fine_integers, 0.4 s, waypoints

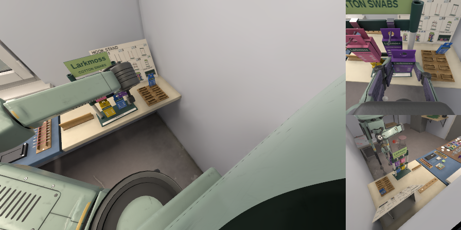R 760 -89 229, 77 4 -64, 5 -100 0, 51. Base. Camera 219 -42 592, 53 -35 -77, -56 -83 0
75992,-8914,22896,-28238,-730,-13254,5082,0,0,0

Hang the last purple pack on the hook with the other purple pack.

76185,-5995,24173,-28260,-912,-13085,4897,5,2,0
